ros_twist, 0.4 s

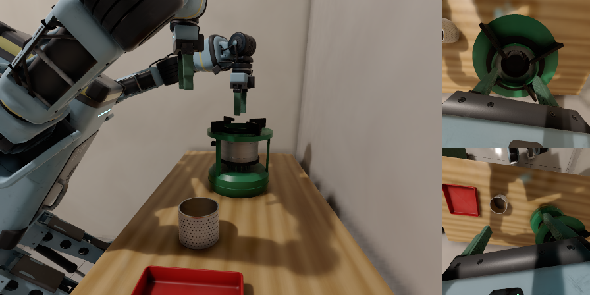R 402 -158 359, 0 0 -100, 0 100 0, 110. L 606 9 274, 0 -1 -100, 53 85 -1, 74. Base. Camera 334 -757 361, 25 93 -26, 97 -26 1

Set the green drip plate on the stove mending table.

right_twist: {linear: {x: 0.000, y: 0.000, z: 0.000}, angular: {x: 0.00, y: 0.00, z: 0.00}}
right_gripper: {position: 0.110}
left_twist: {linear: {x: 0.000, y: -0.003, z: -0.014}, angular: {x: 0.00, y: 0.01, z: 0.00}}
left_gripper: {position: 0.074}
cmd_vel: {linear: {x: 0.000, y: 0.000}, angular: {z: 0.000}}
